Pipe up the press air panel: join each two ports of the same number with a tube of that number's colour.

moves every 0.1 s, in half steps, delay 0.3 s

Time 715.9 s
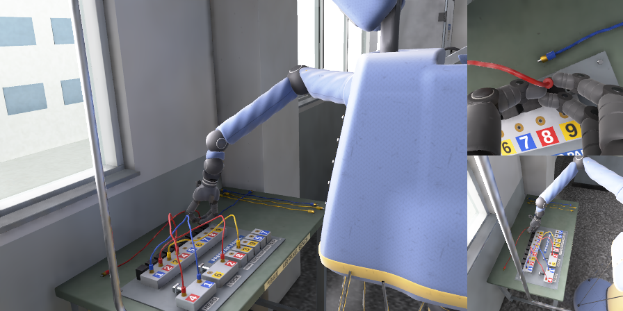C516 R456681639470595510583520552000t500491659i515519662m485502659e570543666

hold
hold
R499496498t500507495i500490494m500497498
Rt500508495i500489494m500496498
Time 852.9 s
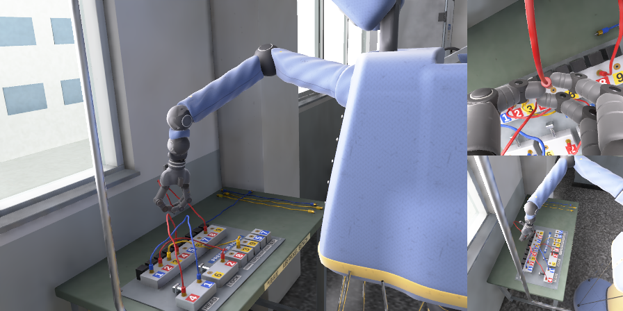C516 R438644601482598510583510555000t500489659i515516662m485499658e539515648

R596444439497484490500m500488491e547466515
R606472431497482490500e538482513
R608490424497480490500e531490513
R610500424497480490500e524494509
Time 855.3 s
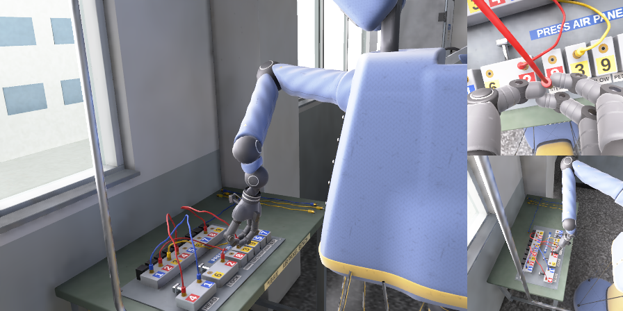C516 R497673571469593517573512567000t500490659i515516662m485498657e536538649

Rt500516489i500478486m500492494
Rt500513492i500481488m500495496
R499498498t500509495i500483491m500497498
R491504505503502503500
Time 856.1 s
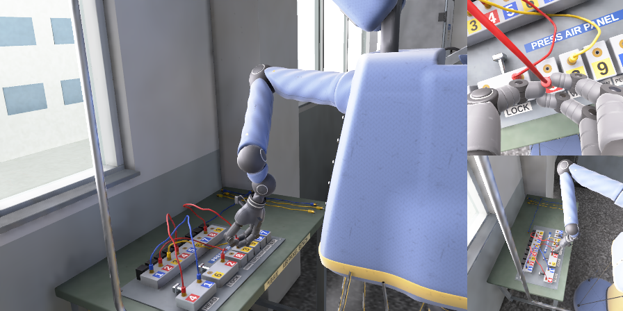C516 R495675574462589524576516563000t500489659i515515662m485498658e531541647

R491518505t500512492i500485493m500496497e509518510
R497512499i500484492e508510506
Rt500515490i500482491m500494495
Rt500517488i500480489m500492494
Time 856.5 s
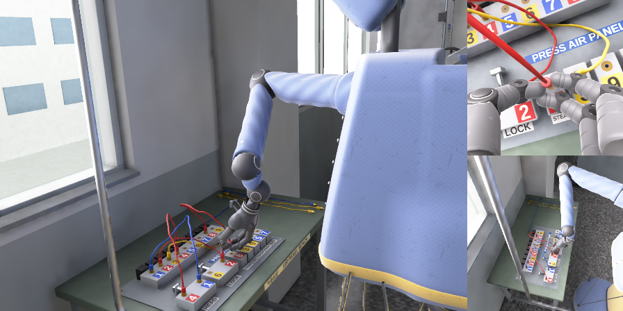C516 R489680578459587527577517561000t500489659i515515662m485498658e532545647

Rt500519486i500478488m500490493
R501502497t500521484i500476486m500488491
Rt500522483
Rm500488491
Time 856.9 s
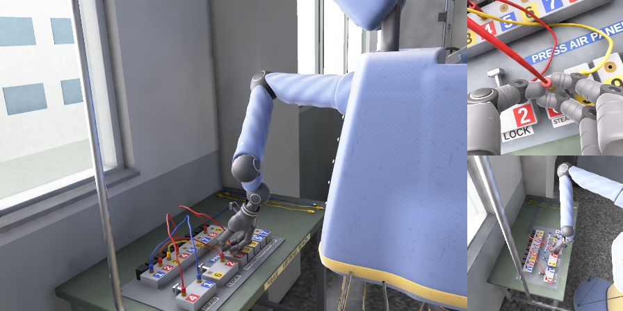C516 R489681578459587527577518561000t500490659i515516662m485498658e532546648

hold
hold
hold
hold
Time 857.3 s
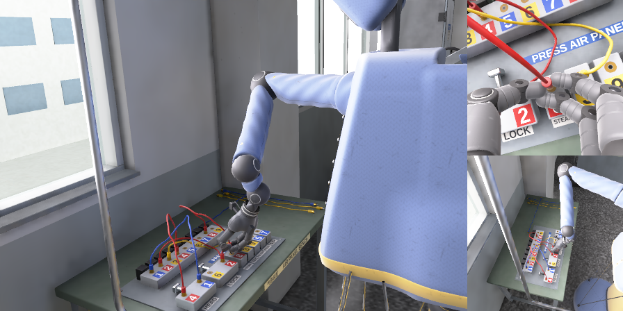C516 R489681578459587527577518561000t500490659i515516662m485498657e532546648

R501498497502514499500
R499496496502528499500
R496498495503532501500
R497500497503530501500
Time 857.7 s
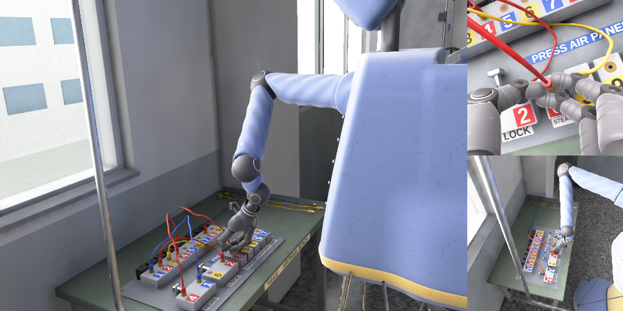C516 R489681578460587528579518558000t500490659i515516662m485498657e530545646

R499500498502520499500
R502502499
hold
hold
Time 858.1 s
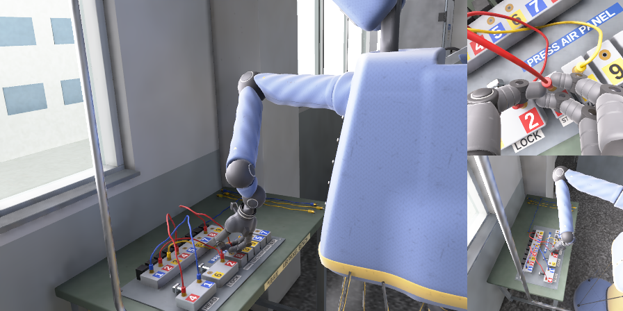C516 R489681578465587535589519541000t500490659i515516662m485498657e519545637

R499498496
hold
hold
R499500498
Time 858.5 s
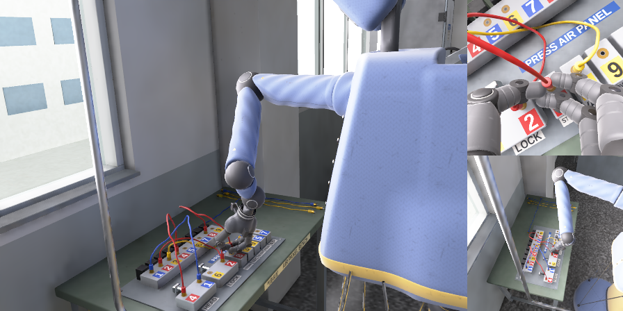C516 R489681578465587536589519541000t500490659i515516662m485498657e518545637

hold
R499502498
R499504498
R499504498
R499504498
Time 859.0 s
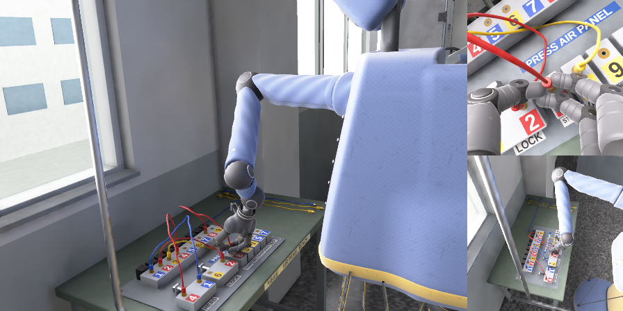C516 R488681578465587536589519541000t500490659i515516662m485498657e518545637

R501504497
R501504496
R501506497
R502506499
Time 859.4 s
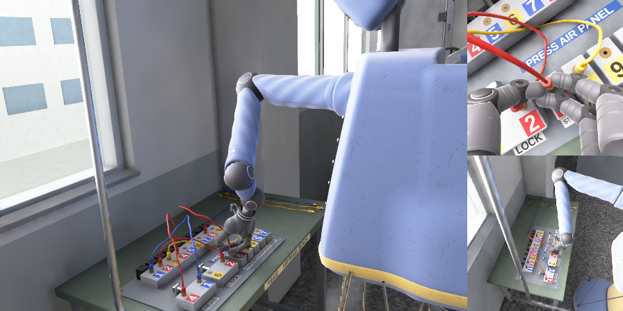C516 R488682578465587536589519541000t500490659i515516662m485498657e518546637

R502506499
R501508497
hold
R501508497
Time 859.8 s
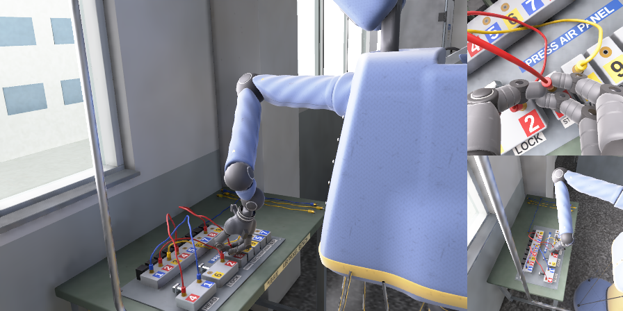C516 R488682578465587536589519541000t500490659i515516662m485498657e519546637

hold
R501508497
hold
hold
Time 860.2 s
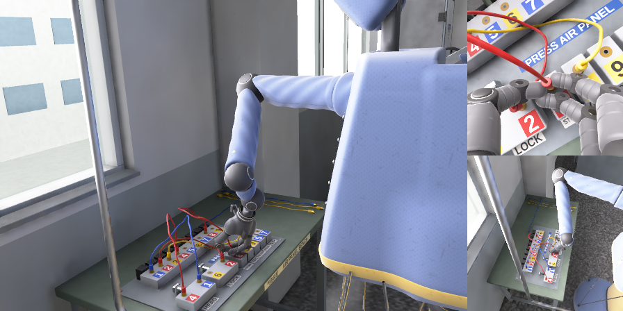C516 R488683578465587536589519541000t500490658i515516662m485498657e518547637

R503508497499500498500t500519486i500477487m500490493
R505506496499500496500t500518487i500478488m500491493
R506506494498500494500t500517488i500479489m500492494
R506506492496502493500t500516488i500480489
R506506492t500516489i500480490m500493495
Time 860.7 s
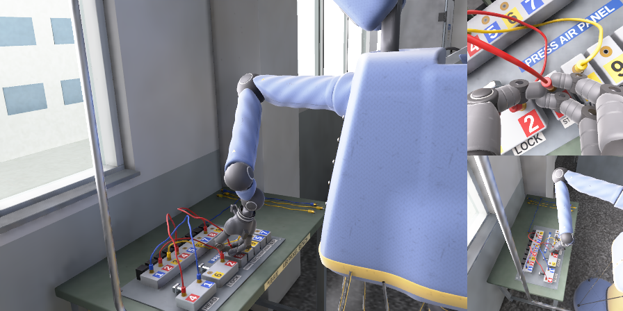C516 R489683578466587535589519541000t500490658i515516662m485498657e520547638

R508506491498500494500i500481490e508504506
Rt500515489e508502506
R506508492499500498500
Rt500515490
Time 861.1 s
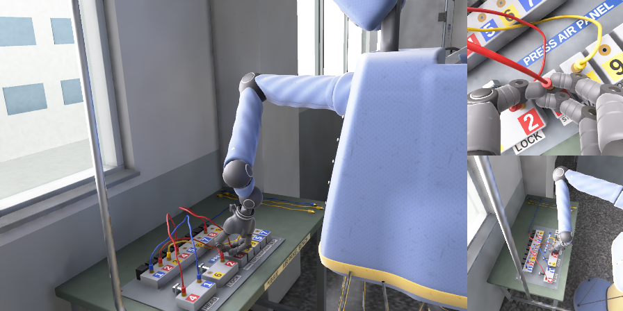C516 R489682578469589533590517540000t500490658i515516662m485498657e521546639

Rm500494496
hold
hold
hold
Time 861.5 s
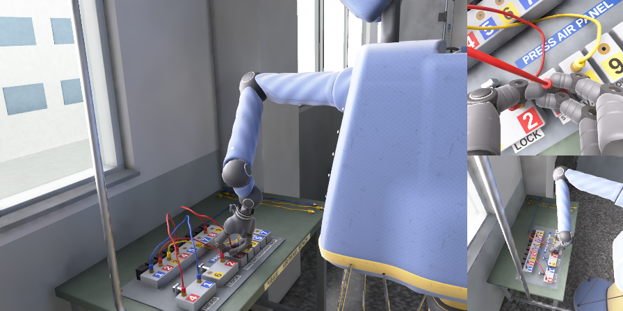C516 R489683577469589533590517540000t500490658i515516662m485497657e522546640

hold
R505506496t500517488i500479488m500492494
R503506497t500521485i500476486m500489492
R501506496t500522484
R498506494
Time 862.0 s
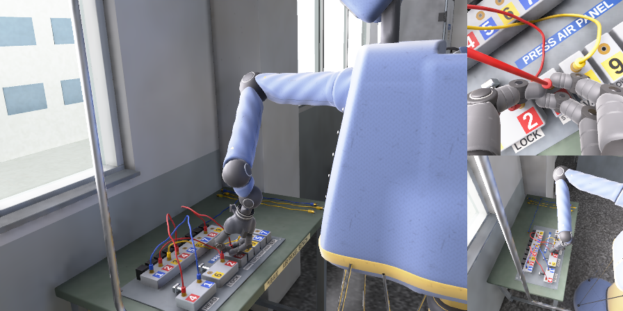C516 R489683577469589533590517540000t500490658i515516662m485497657e522546640

R501506496
R503506497
hold
hold
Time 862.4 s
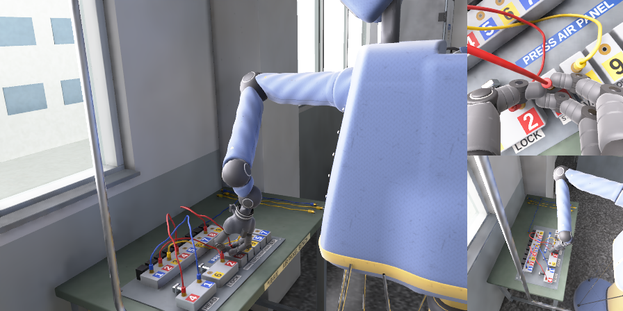C516 R489683578469589533590517540000t500490658i515516662m485497657e522546640

R503506495
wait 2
Rt500519487i500477488m500491494
Rt500516489i500480489m500493495
R503506497t500513492i500483491m500496497
Rt500510494i500486493m500498499
Rt500508495i500487494m500499499
R501506496t500508496i500488495m500499500
Rt500507496i500489495m500500499
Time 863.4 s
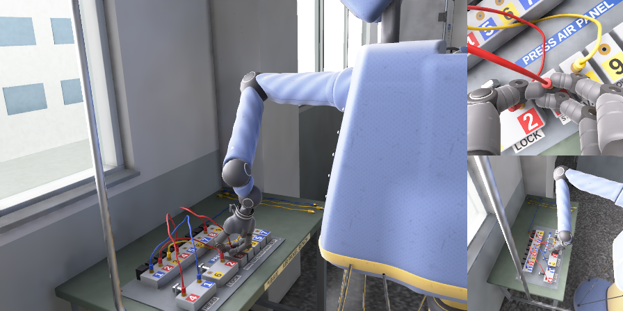C516 R489683578469589533590517540000t500490658i515516662m485498657e522546640

R503504495t500507497m500501500
Rt500506497
Ri500490495
hold
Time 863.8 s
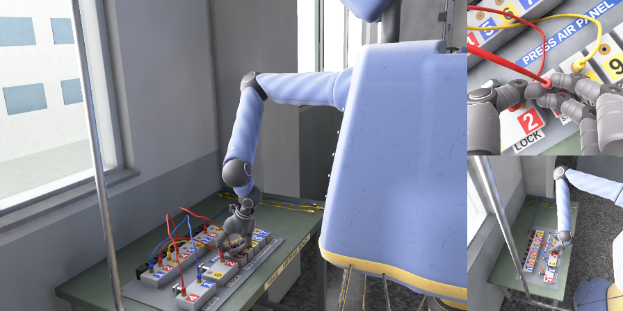C516 R489683578469589533590516540000t500489658i515516662m485499657e522546640

Ri500490496m500500501
hold
Ri500489495m500499500
R501502496t500509495i500488494m500498499
R499498496
R499496498i500487494m500498499
R499494498
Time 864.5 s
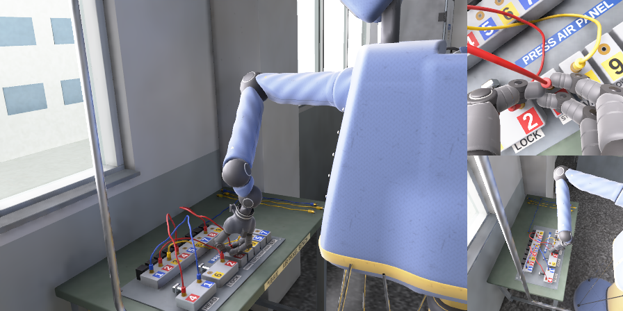C516 R489683578469589533590516540000t500489658i515516662m485499657e522546640

hold
hold
hold
R499498498
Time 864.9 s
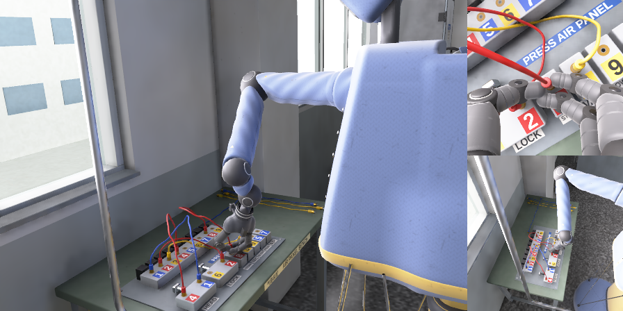C516 R489682578470590533590516540000t500489658i515516662m485499657e522545640

hold
R499500498
R499502498t500506497i500489495m500499500
R499502498t500505497i500490495m500500501
R501504497t500506497i500489495
Rt500507496m500499499
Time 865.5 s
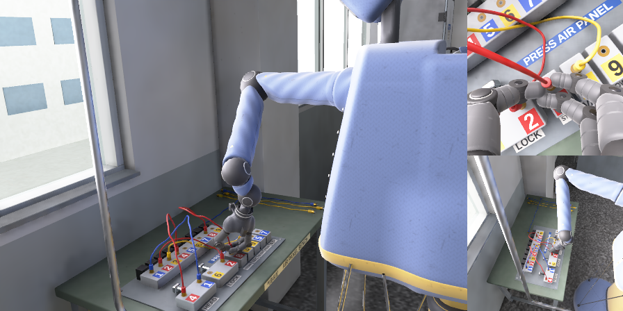C516 R489682578470590533590516540000t500489658i515516662m485499657e523545641

R501504496t500508496i500488494m500498499
R501506496t500509495i500487494
R501506497
hold
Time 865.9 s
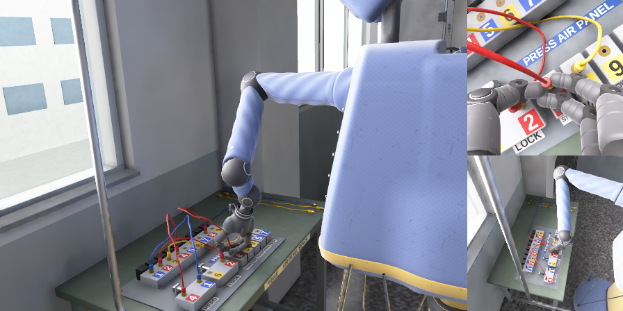C516 R489682578470589533590516540000t500489658i515516662m485499657e523545640

Rm500498499
hold
hold
R501502497
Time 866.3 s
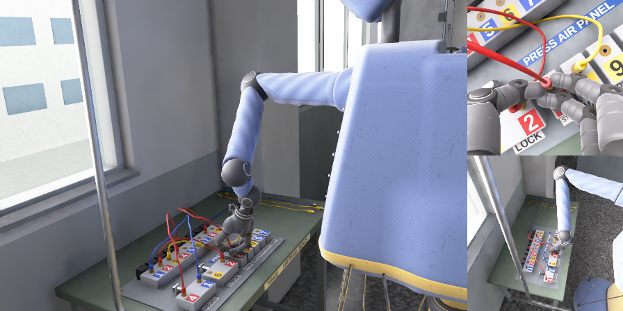C516 R489683578469589533590516540000t500489658i515516662m485499657e523546641

R503500497
hold
R503500495
R505500494
hold
R505502494
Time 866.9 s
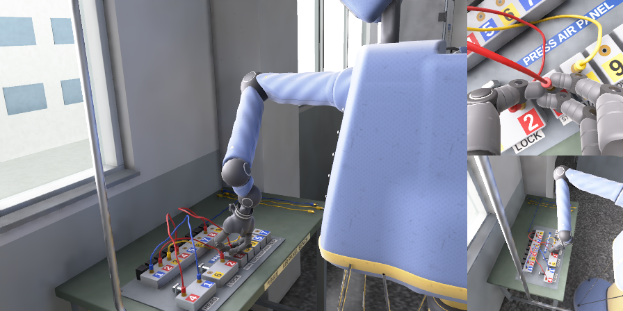C516 R489682578469589533590516540000t500489658i515516662m485499657e523546641

hold
hold
hold
R501500497
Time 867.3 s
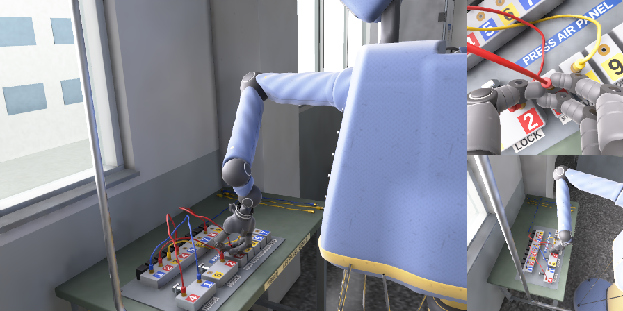C516 R489682578469589533590516540000t500489658i515516662m485499657e522546640

R501498497
R499498498
R499498498
hold
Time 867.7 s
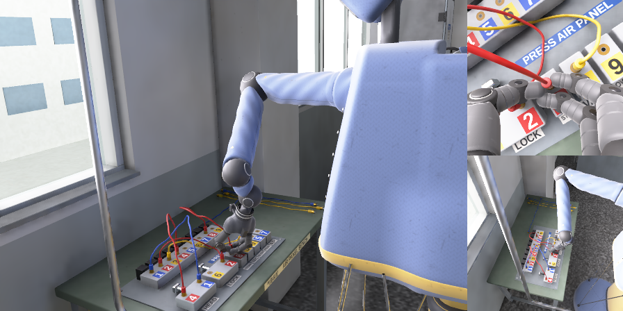C516 R489682578470589533590516540000t500489658i515516662m485499657e522545640

R501498496
hold
hold
R499500498
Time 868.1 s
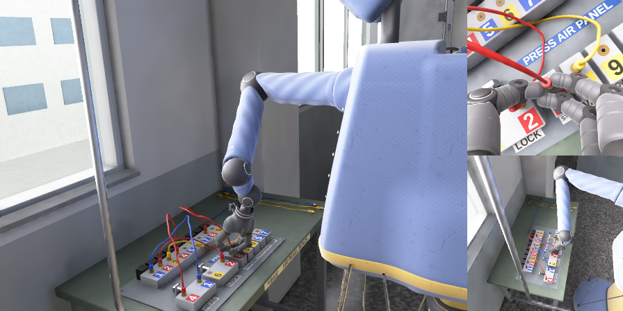C516 R489682578470590533590516540000t500489658i515516662m485499657e522545640

hold
R500500500
R502502499
R501504497
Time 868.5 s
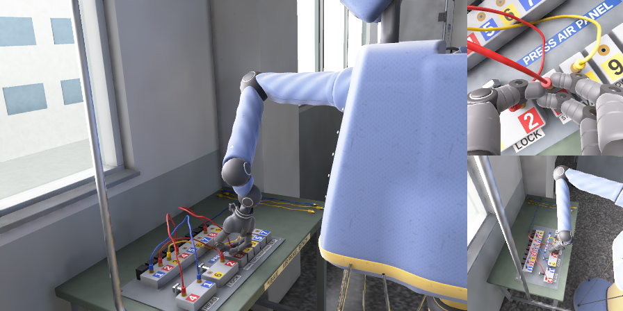C516 R489682578470590533590516540000t500489658i515516662m485499657e522545640

hold
R501504497
hold
R501504497
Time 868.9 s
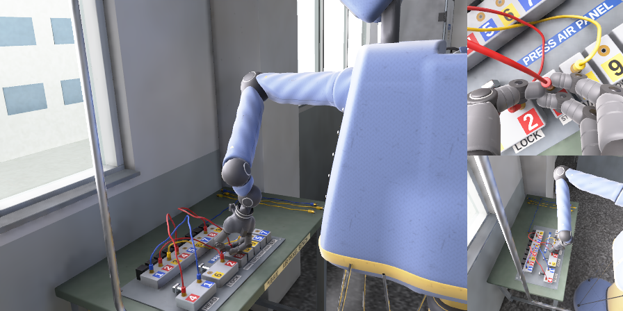C516 R489682578470589533590516540000t500490658i515516662m485499657e523546641

R501506497
hold
R502506499
R501508497
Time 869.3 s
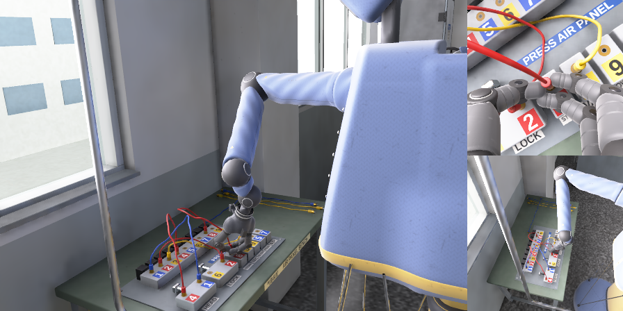C516 R489683578470589533590516540000t500490658i515516662m485499657e523546641

hold
hold
hold
R503506497499500498500
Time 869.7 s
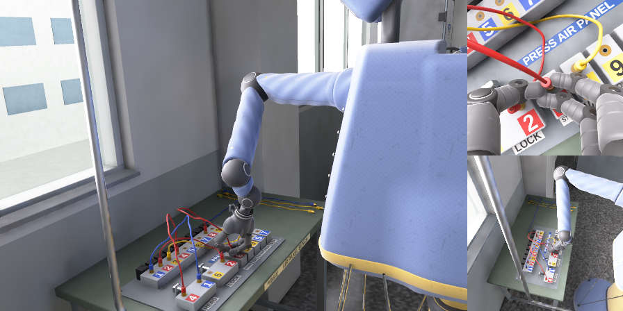C516 R489683578469589533590516540000t500489658i515515662m485499657e523546641

R505506494
R506506494499500498500
R507506496499500496500
R506506494
R506506492497500497500
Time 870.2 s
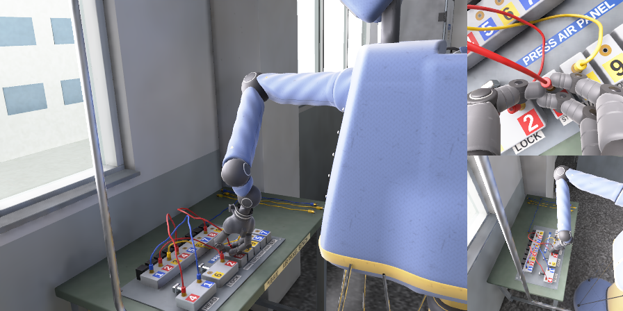C516 R489683578470590532590516540000t500489658i515516662m485499657e523546641

hold
hold
hold
hold
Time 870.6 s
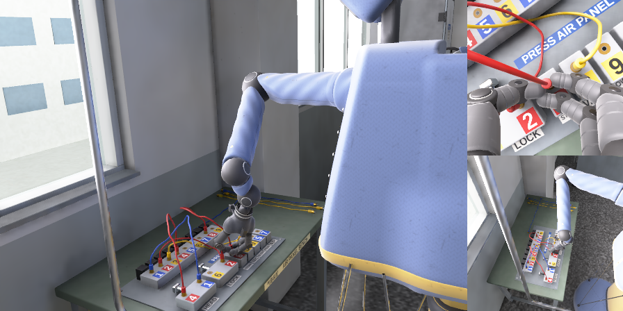C516 R489683578471591531591515540000t500489658i515516662m485499657e525546642

hold
hold
hold
hold
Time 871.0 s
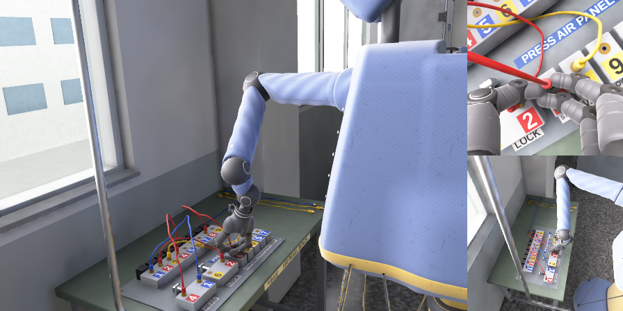C516 R489683578471591530591515540000t500489658i515516662m485499657e525546642

hold
R503504495t500506496i500490495m500501500
Rt500499499i500496497m500510502
R503502495t500494500i500500498m500517503
R503500495t500493501i500501499m500516503
R501500496t500493501i500502499
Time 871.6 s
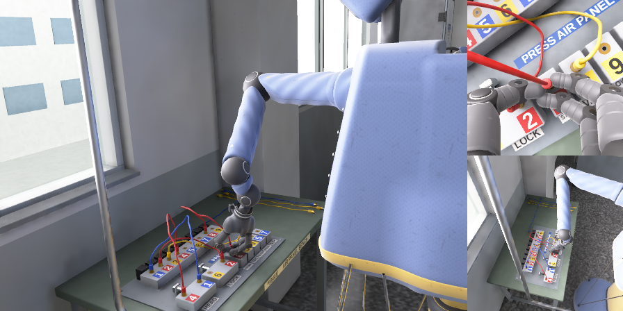C516 R489683578472591530591515540000t500489658i515516662m485500657e525546643

hold
Rt500496501
Rt500497500
hold
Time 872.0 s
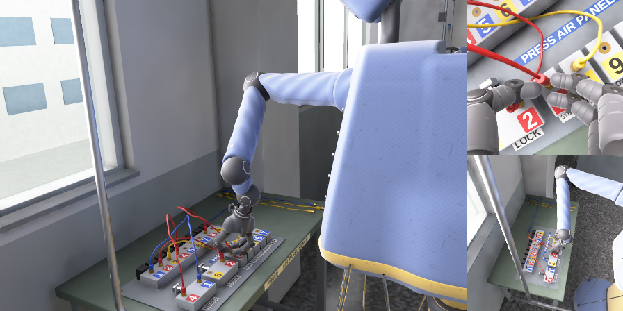C516 R489683578472591530591515539011t500482658i515517660m485516660e525546643

hold
Rt500498501
Rt500499501
Rt500497501i500502500m500503500
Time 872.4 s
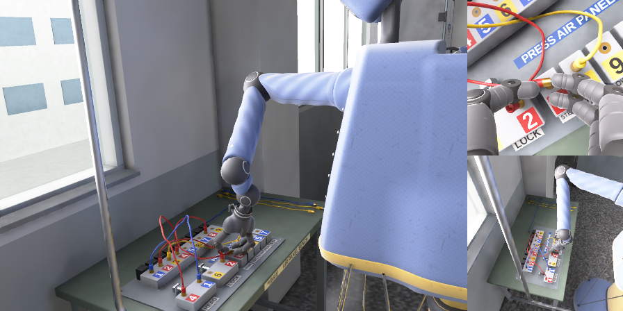C516 R489683578472591530591515539014t500480658i515517660m485517660e525546643

R504486492499500496500t500495501i500503500m500504500
R506468492495500491500
R506462492490494486500e537462526
R502464493486484483500e556464539
R501470497485476479500t500501500
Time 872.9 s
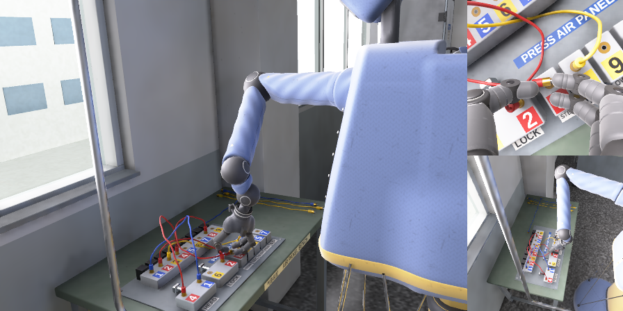C516 R490681577474592529591514539019t500478659i515519660m485519660e527543644

R500474500485474479500t500502499
R500486500487474479500
R497488499488472481500t500502500
R497494497488470481500t500501500
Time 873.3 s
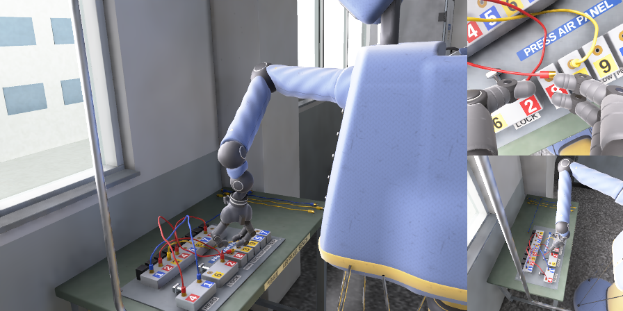C516 R491675576484597517587506550022t500476659i515520660m485520660e537537651

R497498499489470478500
R497500499491470478500
R497502499492470480500e482494489
R497502499493470479500
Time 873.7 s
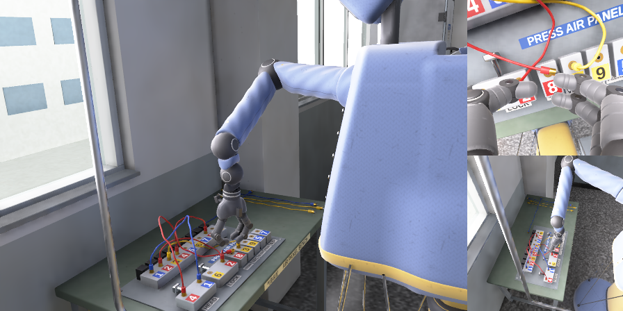C516 R491674577497600507574498567020t500478659i515520660m485520660e540535653

R498502501495470478500
R500504500497470476500
R496500499499470477500
R496500499501470477500
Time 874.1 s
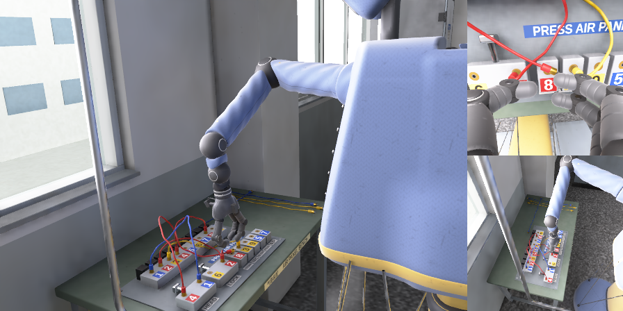C516 R490675577513599502555491583020t500478659i515520660m485520660e534534649

R497500497501470477500
R497502497503470476500
R497502499506470477500
R496502499506468477500e423478419
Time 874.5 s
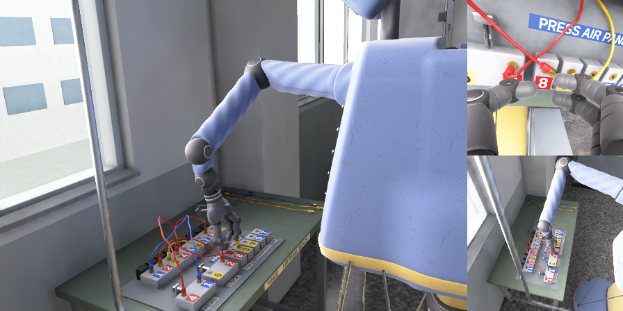C516 R490675577530595506532484593020t500478659i515520660m485520660e522533639

R496500499508468479500e417466402
R496498499509472481500
R497498499508478485500
R500500500505488490500
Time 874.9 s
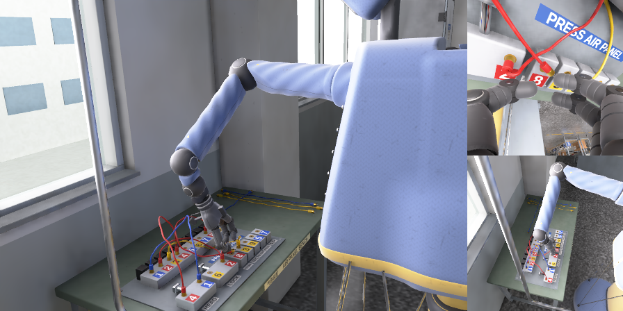C516 R489676578543589518505478597020t500478659i515520660m485520660e506529622

hold
hold
hold
R506510500501498502500
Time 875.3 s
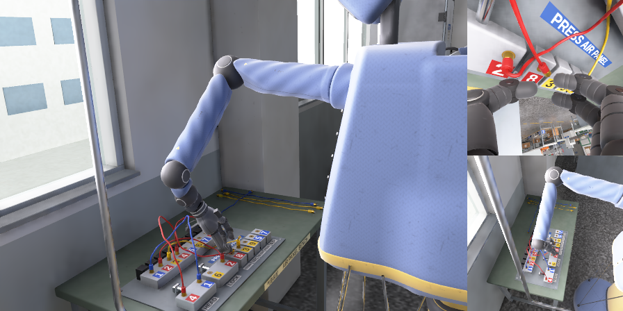C516 R489676578549583528490474596020t500478659i515520660m485520660e499529614

R511520503500496500500
R512524505
R508522504501498502500
R504518501
